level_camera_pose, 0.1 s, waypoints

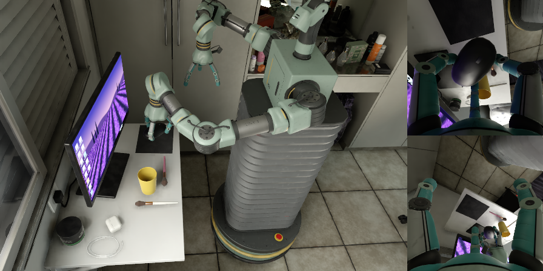R 37 755 1156, 0 100 0, 9 0 -100, 142, tips 0 -82 147, 71 41 147, -71 41 147. L -144 875 918, -7 100 -1, 96 7 28, 70, tips 0 44 146, 39 -22 147, -34 -21 146. Camera 1037, 4 69 72, 100 -6 0
R509689539500600500509500400142t500500500i500500500m500500500 L464719480493600499596507528070t500500500i500500500m500500500

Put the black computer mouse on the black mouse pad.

L461729499493600499596508527054t501492499i483509496m510502498
